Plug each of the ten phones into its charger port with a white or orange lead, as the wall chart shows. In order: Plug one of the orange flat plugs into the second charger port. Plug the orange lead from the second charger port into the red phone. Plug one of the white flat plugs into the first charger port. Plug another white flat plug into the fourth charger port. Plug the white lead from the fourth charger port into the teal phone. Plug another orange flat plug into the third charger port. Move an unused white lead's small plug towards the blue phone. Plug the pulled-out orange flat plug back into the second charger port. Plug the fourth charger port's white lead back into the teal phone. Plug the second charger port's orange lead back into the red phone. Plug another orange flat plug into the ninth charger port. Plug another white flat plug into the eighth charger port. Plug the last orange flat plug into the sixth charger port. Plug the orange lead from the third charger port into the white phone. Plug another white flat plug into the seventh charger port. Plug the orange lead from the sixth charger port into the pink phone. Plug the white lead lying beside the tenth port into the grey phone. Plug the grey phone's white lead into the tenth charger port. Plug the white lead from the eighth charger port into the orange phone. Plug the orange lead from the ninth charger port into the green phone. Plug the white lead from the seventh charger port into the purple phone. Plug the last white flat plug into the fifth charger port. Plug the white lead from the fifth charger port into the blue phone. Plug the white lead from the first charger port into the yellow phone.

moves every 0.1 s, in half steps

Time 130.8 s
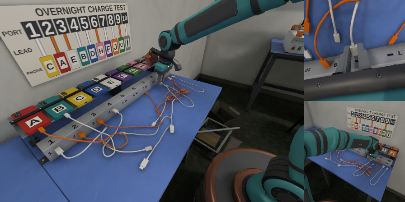C536 R512596416483598512442500418015

hold
hold
hold
R500498498
hold
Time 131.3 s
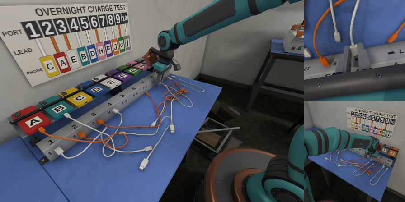C536 R511596417483598512442500419015

R498498502500502500500
R495498503
R490498506
R489498506
R488498508
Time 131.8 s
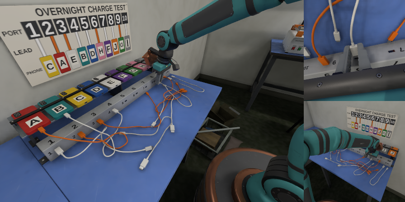C536 R510596417483598512441500419015

R488498508
R488498510
R486498509
R488498510
hold
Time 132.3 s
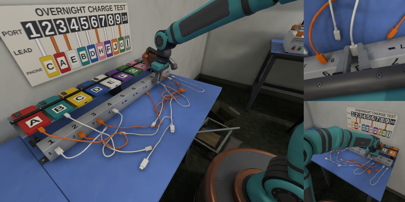C536 R508596419484598512441500419015

R492498507
hold
hold
R498498502502500500511
hold
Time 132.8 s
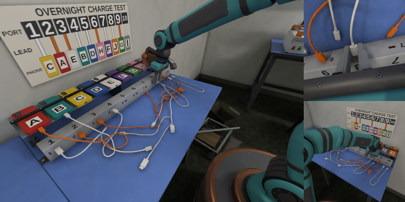C536 R507596419484598512441500419025

R502500498
R507494495
R507478495
R509464496500506502500
R519454496498524500500
